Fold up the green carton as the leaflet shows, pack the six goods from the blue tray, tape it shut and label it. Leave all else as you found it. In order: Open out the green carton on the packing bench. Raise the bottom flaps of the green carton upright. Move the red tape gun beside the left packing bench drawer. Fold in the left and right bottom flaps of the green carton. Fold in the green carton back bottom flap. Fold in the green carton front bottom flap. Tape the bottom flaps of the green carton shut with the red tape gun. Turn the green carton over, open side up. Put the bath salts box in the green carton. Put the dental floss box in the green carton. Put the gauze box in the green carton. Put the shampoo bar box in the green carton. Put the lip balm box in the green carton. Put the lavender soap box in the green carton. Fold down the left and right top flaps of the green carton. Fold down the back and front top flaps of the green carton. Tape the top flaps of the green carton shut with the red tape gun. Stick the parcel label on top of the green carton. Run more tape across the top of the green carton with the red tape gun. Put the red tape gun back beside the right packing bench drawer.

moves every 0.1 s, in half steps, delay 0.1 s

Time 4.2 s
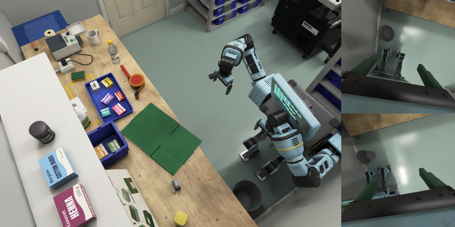C561 R572806464500600499447501585110e611778526 L622807381500600499446501584110e655787320

hold
R500498500 L500498500
R500490500e502490501 L500490500e502490501
R502480501e504478500 L502480501e504480502
R502472501e506468500 L502472501e506472502
R502464501e506462500 L500464500e507464503
R500456500e507454499 L500456500e508458506
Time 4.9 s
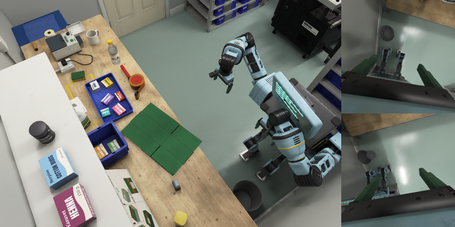C561 R573802464500600499447501585110e612773526 L622803381500600499446501584110e656783321

R500450500499500502500e508450497 L500450500499500502500e508454508
R500450500e508452497 L500450500e508454508
R500454500e506454496 L502456501e507456505
R500460500e505456498 L500460500e507460505
R500460500e504458500 L500458500e507460505
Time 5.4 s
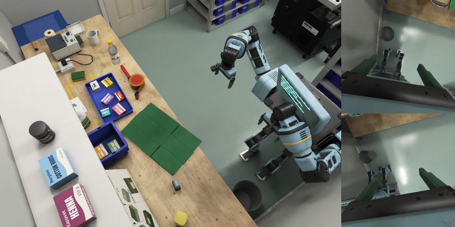C561 R573789464499600499447500585110e614760525 L623790381499600499446501584110e658771322

R500462500e504460500 L500462500e506460502
R500460500e504458500 L500460500e507458505
R500460500e504458500 L500460500e507460505
R502460501e504458500 L500462500e505460504
R502458501e506456500 L500460500e507458505
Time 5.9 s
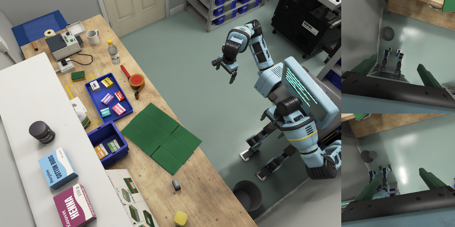C561 R573777464499600499447501585110e615749525 L623778381499600499446500584110e660760323

R500458500e506454500 L502458501e507458505
R500458500e506454500 L502456501e507458505
R500460500e506454500 L500458500499500502500e507458505
R502458501e508454501 L500458500e508456506
R502454501497500501500e508452501 L502456501e508456508
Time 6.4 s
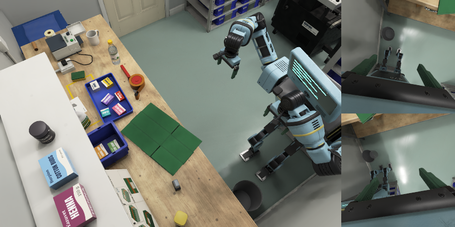C561 R573766465499600499447500585110e617736524 L623767381498600498446500584110e661748325

R500454500e508450501 L502456501e508456508
R500458500e508448501 L501458503e510456506
R502458501e509448499 L500458500e512456507
R502460501e509448499 L500458500e512458507
R500460500e509448499 L502458501e513458510
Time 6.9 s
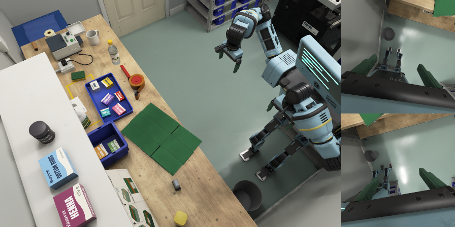C561 R573754465499600498447501585110e619722524 L623755381498600498446500584110e664736327

R500458500e510446498 L502460501e515458511
R500460500e510446496 L500462500e516460513
R499464497e510448496 L498466499e518462514
R497474497e509450493 L496474498e522466516
R496484498501500498500e507460494 L494484498501500498500e520474515
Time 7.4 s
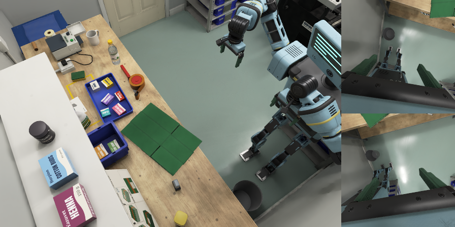C561 R573743465499600498447501585110e622708523 L623744381498600498446501584110e668725330

R494494498 L495494496e511488509
R494504498503500499500 L495504496501500498500
R496504498 L496504498
L500496500
R504492502
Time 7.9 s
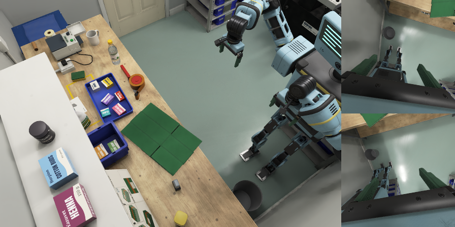C561 R572742464500600500447500585110e622702521 L622743380500600499446501584110e671723332

hold
hold
B501498501
B502495501
B504492502
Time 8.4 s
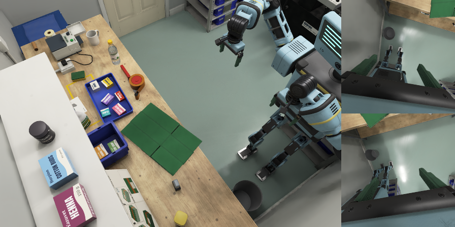C561 R572741464500600500446500584110e622702522 L622742380500600499446501584110e671722332

B506488503
B507485504
B508483504
B509480505
B511477506
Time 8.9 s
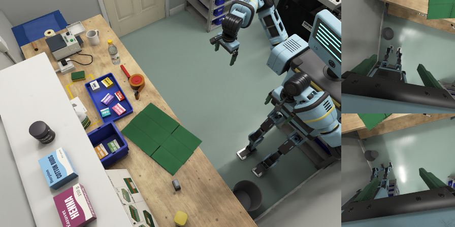C561 R565741466500600499446500584110e614702525 L616742384500600499445501584110e666722335

B512475506
B513472507
B514470507
B515468508
B516467508
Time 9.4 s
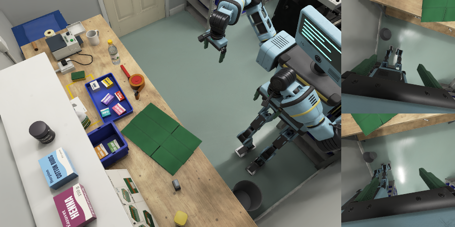C561 R551741471500600499443500582110e599702531 L604742390500600499443501582110e654722343

B517465509
B517464509
B517463510
B518462510
B519461510
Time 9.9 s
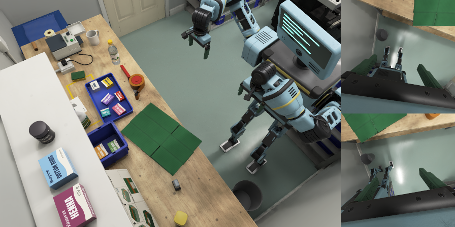C561 R531741478500600499441500580110e577702539 L587742398500600499440501580110e639722353

B519461509
B518461509
B518462510
B518462510
B518463509
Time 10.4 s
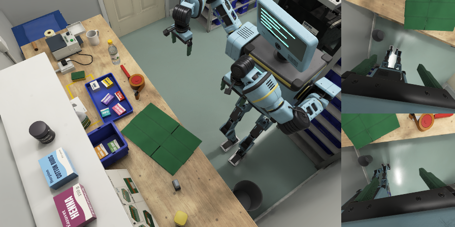C561 R509741484500600499438500578110e553702546 L568742406500600499437501578110e622722363

B517464509
B517465509
B516466509
B515468508
B514470507
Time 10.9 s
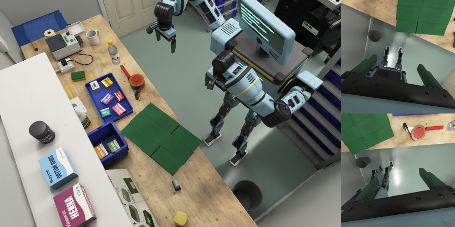C561 R489741488500600499435500576110e530702553 L550742413500600499435501576110e605722372

B513472507
B512474507
B511477506
B510480505
B509482504
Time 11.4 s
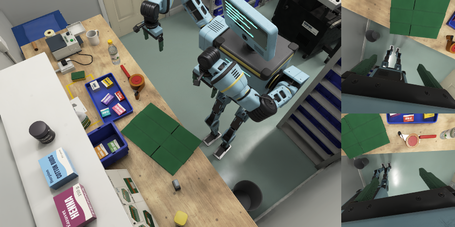C561 R473741492500600499433500574110e513702557 L536742418500600499433501574110e593722378

B507485504
B505488503
B504491502
B503494501
hold
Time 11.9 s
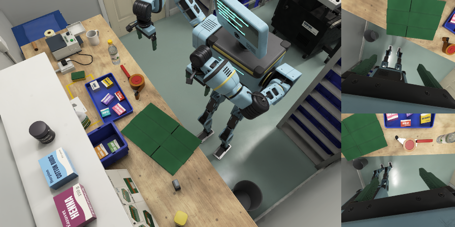C561 R465741493500600499432500573110e504702559 L529742420500600499432501573110e586722381

hold
hold
hold
hold
hold
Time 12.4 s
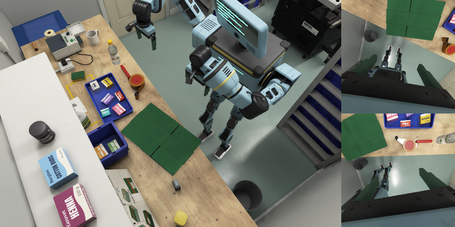C561 R465741493500600499432500573110e503702559 L529742420500600499432501573110e586722381

hold
hold
hold
hold
L498502504502500501500
L498502510506500500500
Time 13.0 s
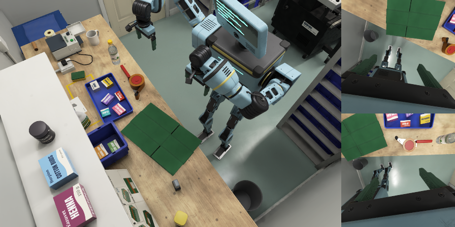C561 R464741493500600499432500573110e503702559 L529742420500600499432501573110e586722381

L498502514511498500500
L496504520514498502500e504500495
L496504526518498503500e507500494
L496502531521498502500e505504493
L495500537525496502500e503506493
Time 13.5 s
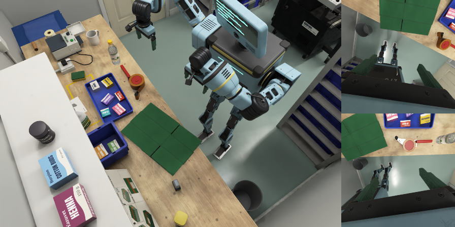C561 R464741493500600499432500573110e503702559 L528743426498599511431490572110e586723380

L494500541530494502500e502510490
L494492545534492501500e505508489
L494488550537492500500e506508490
L496484552540490497500e507510488
L497474555545488497500e508512486
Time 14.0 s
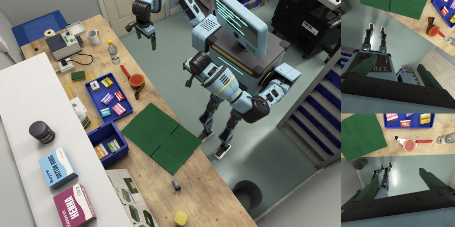C561 R464741493500600499432500573110e503702559 L526741438496591541427469561110e587725378

L495468554548486494500e506516485
L494458552551484491500e508514486
L491450548554480490500e509514484
L489442543556478486500e510516482
L485434535560478482500e509518484
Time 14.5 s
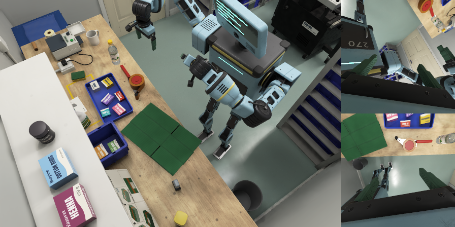C561 R464741493500600499432500573110e503702559 L524730453492563577416454529110e589728374

L478424526563476479500e511518483
L475418513564474477500e511518483
L467422497564472470500e510522480
L459418483566470467500e511520483
L453422467567470463500e511520483
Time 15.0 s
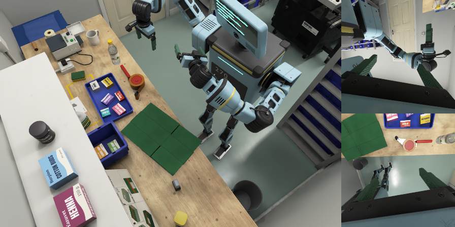C561 R464741493500600499432500573110e503702559 L517709457478513597406472482110e592732370

L449428451569470459500e514520482
L439446433569470455500e514524482
L434458420568470452500e513522484
L432474409569470449500e515522485
L429498399568468446500e515524485
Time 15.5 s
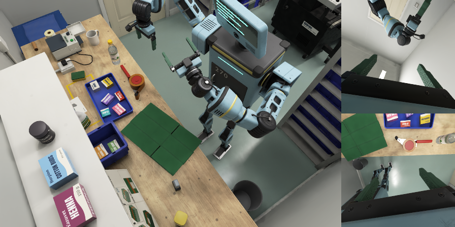C561 R464741493500600499432500573110e503702559 L501693440447471579416533456110e595737366

L432518394567468443500e515522485
L435542391568470442500
L443564392566470441500
L454582398562470439500e516518487
L464602405558472438500e516520487
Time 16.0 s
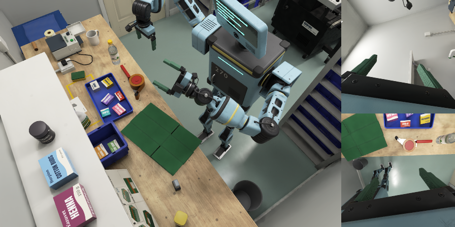C561 R464741493500600499432500573110e503702559 L484703411411473538463591479110e600743361

L479618415557474435500e515520489
L494626422555472436500
L511624433547472439500
L525624439537472442500e520514489
L538614446529474445500e518514488
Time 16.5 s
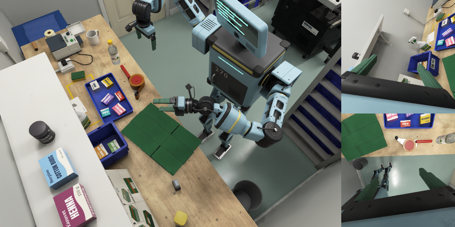C561 R464741493500600499432500573110e503702559 L482736389402518509520594526110e605748358

L550610454527474446500e520512489
L559606462524476447500e519510491
L567596469522478448500e520506493
L572592478521480450500e518508494
L575582481518482451500e518508494
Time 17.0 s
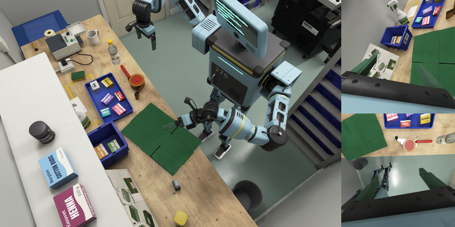C561 R465741493500600499432500573110e503702559 L498765378422562497551566555110e611752355

L577574487517484453500e516508494
L579564492514486456500e516508494
L578556496513488458500e513508495
L574544498512490462500e512506496
L572538500508490464500e512506496
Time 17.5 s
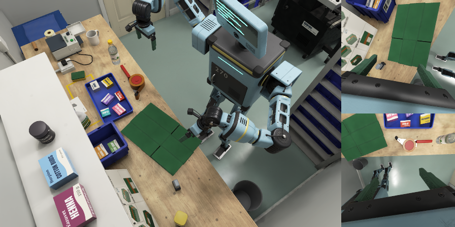C561 R464741493500600499432500573110e503702559 L519783375454589500563533570110e616754353

L567532500508492466500
L561526499506494470500
L554518501506496474500
L549514501506496476500
L543512501504496480500e503508497
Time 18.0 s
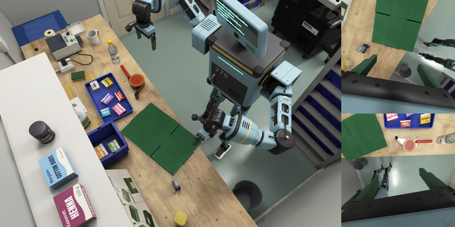C561 R464741493500600499432500573110e503702559 L536790375480598504564510576110e619755352

L534508501502498484500
L526506500501498487500
L517502501501498492500
L510504502502500494500
L504502500
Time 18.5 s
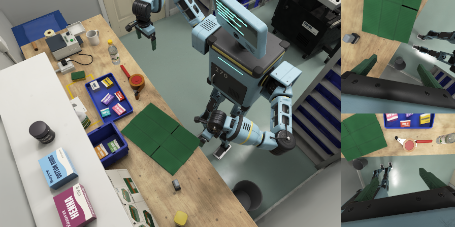C561 R464741493500600499432500573110e503702559 L544792375492600506563501578110e621756352

hold
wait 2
R499500502
R498500506
R494498510497500501500
R491498516
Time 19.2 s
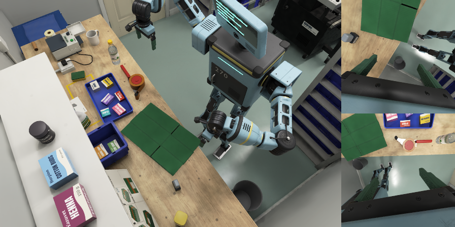C561 R464741494500600499432500573110e503702559 L544792375493600506563500577110e621756352

R488498523497500501500e508504518
R485498531495498502500e510506524
R484498534493498501500e507514531
R481502540493498501500e504520532
R479502545492498503500e507522535
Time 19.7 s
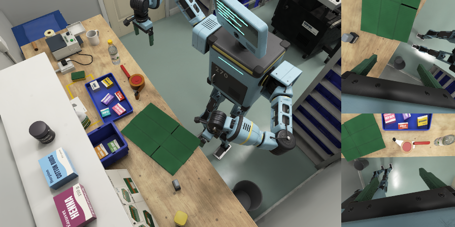C561 R460741502498600494431503573110e504705565 L544792375493600506563500577110e621756352

R478506547492496503500e506526537
R477508549492496503500e505530539
R478512554490494502500e505536541
R478520554491492501500e503540540
R477524551490492502500e502544538
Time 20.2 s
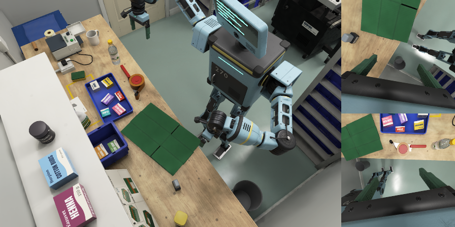C561 R454743516496599485428508569110e506713576 L544792375493600506563500577110e621756352

R476528546488490502500e502548538
R478536543488486502500e497554533
R478538538490484502500e494558530
R479546530490482502500e488560523
R479548519490480502500e488562519
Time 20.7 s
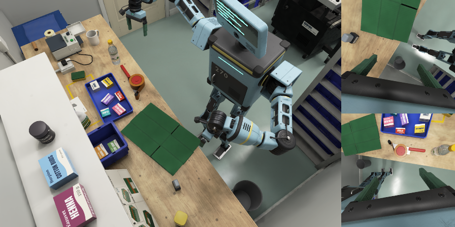C561 R448753527497597475420513558110e505727586 L544792375493600506563500577110e621756352

R479550509490476502500e483562510
R479552498490474502500e477564503
R481550488491472505500e477562499
R482548475492468508500e473558491
R483548463492466508500e464554478
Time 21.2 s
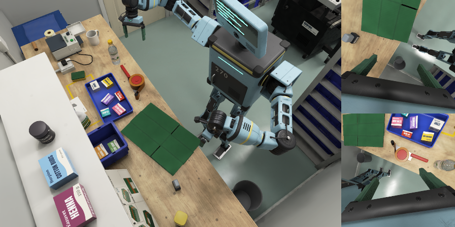C561 R443767527501594465408514535110e500745588 L544792375493600506563500577110e621756352

R482538454494464508500e465552475
R486534444495462511500
R488530434495460511500
R490528426497458512500e457530452
R493524419499458513500e459516448
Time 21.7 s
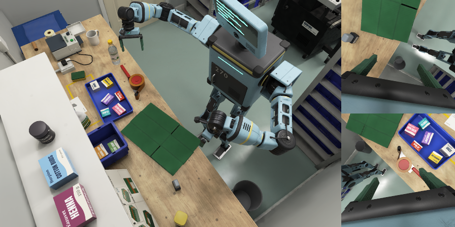C561 R439777512507592462400507499110e490758580 L544792375493600506563500577110e621756352

R495522407501456513500e456508438
R501526403502458510500e459504437
R506520412501464507500e467496443
R510526420505468504500e470494442
R512520425505470504500e476488444
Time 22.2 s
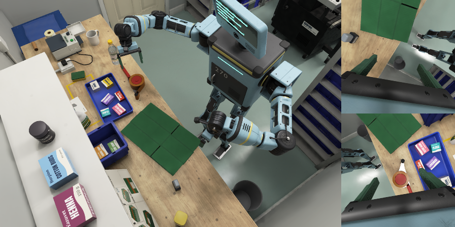C561 R439783488512594467407499462110e479760564 L544792375493600506563500577110e621757352

R514524430505472504500e478484448
R513522438507474505500e481482451
R510520444507478503500e484480450
R510514450507480505500e487476453
R509512458508482506500e491474459
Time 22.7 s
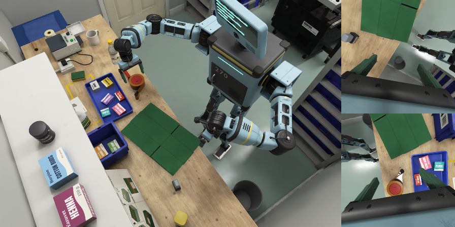C561 R442789470516596476420499440110e473756549 L544792375493600506563500577110e621756352

R508514464510484506500e493476460
R505508467508484508500e496476464
R503504473508486508500e498474469
R503508477508488508500e497476471
R501506481508490508500e499482476
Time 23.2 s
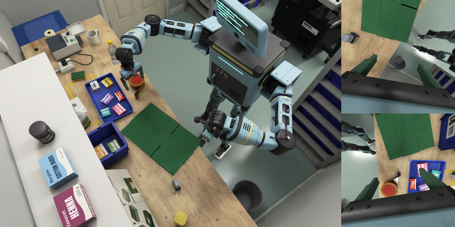C561 R444792461512598487430499429110e471749539 L544792375493600506563500577110e621756352

R500500485506490507500e501480477
R498500488505492504500e501480481
R498502490505494504500e501484483
R498502495505496504500e501490487
R498496495503496503500
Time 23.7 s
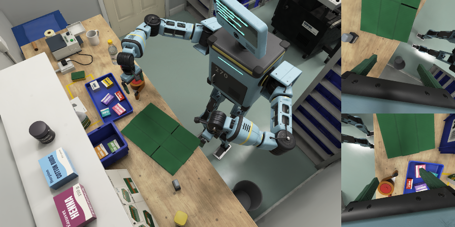C561 R444793458508599493436500423110e471744533 L544793375493600506563500577110e621757352

hold
hold
hold
hold
hold
hold
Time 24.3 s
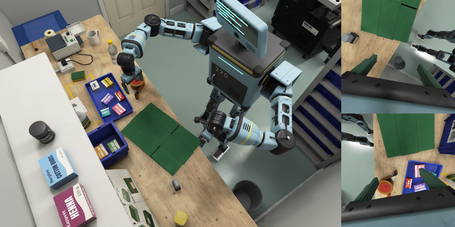C561 R444792457507600494437500423110e471743531 L544792375493600506563500577110e621756352

B508502498
B523506495
B536509492
B541510491
B536509492
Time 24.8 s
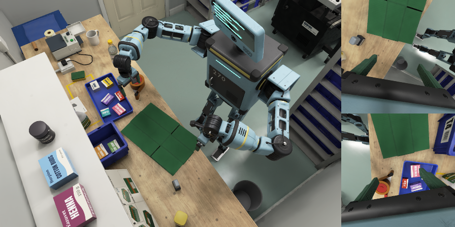C561 R437792451507600494435500424110e467743526 L537792367493600506565500576110e614756344

B522505495
R507494509499500502500
hold
hold
hold
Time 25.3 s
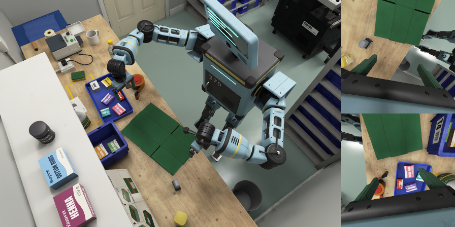C561 R433792447506600494434500424110e462743519 L531792362493600506566500575110e606756335

R496504494
hold
hold
hold
hold
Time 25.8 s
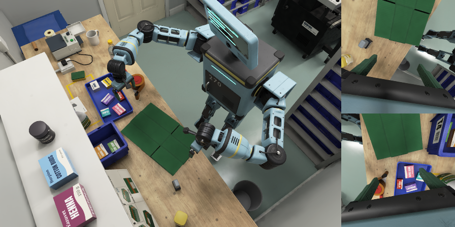C561 R432792446507600494434500424110e462743519 L531792361493600506566500576110e606756335

hold
R502542494500500500470 L495542502500500500470
R508582492500500500460 L493582506500500500460
R508600492500500500460 L492600508501500498460
R506594490500500500460e495532496 L491594505500500500460
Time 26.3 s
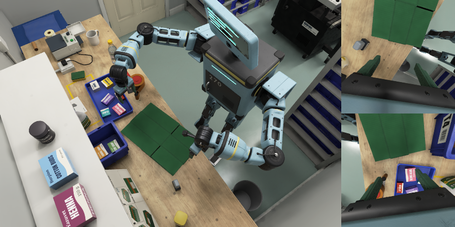C561 R433804445507600495435500424083e461747519 L530804362494600506566500576085e606761335

R506594492500500500465e496530490 L492596503499498502462
R505596493e496534490 L495598502
R504596495e498538490 L497596503500500500500
R503590497e498538488 L498590504
R501554498e499522493 L499554502
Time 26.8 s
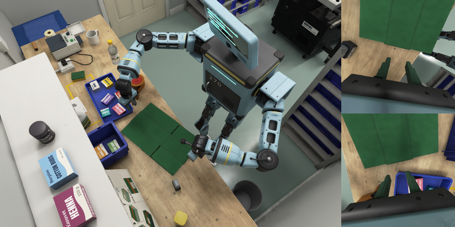C561 R435830443507600495435500424041e460757516 L528830363494600506565499576040e606773336

L500518500
R500500500
hold
R499506502 L500506500
R501530503 L497536503
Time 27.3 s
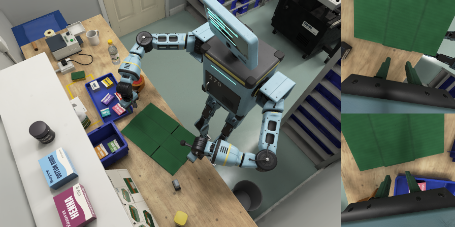C561 R435835443506600494435500424041e460759515 L528835363493600506565500576040e606776337

R503556503 L496566505e492524508
R501560503 L498568506
R500546500 L497552503
R503536499 L498540504
R503530499500502500500 L500530500
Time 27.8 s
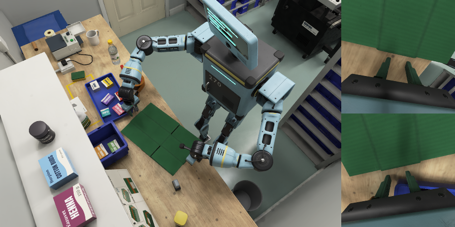C561 R435848444507600495435500424041e460765514 L527849364493600506565500576040e605782339

R500520500 L500528500
R496508498500500500500
hold
hold
R500504496 L498520504
R500500494 L496512505
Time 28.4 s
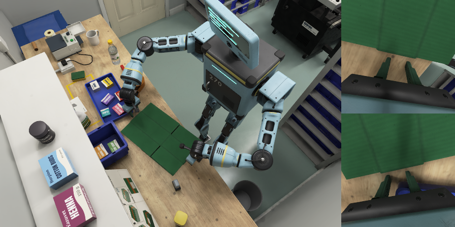C561 R436850444506600494434500425041e460767513 L527849364493600505565500576040e604783339

R504498491 L492504508
R507498488 L489498511
R510498487 L485498515
R512498488 L484498513
R513498490 L487498510
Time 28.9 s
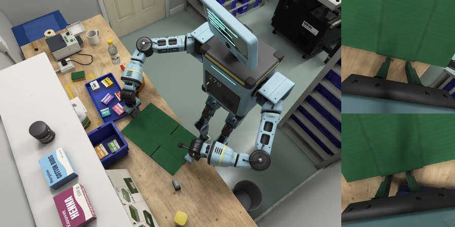C561 R437850442506600495434500425041e460767512 L525849366494600506565500576040e602783339

R513498490 L489498511
R515488489e500488494
R516476487
R517466485
R517464485 L490500513503500503500
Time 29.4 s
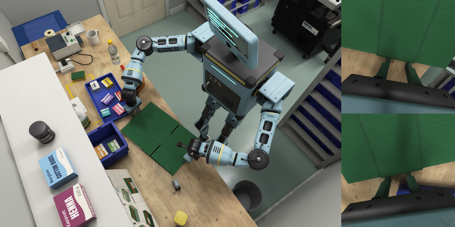C561 R438846441505600496434500425041e460764512 L524849366495600504566500575040e600783340

R514456486 L484498517
R512450492 L478498521
R509440495 L471498529
R509434495e501470509 L464496535
R514426488496498494500e501466507 L458496539507500509500
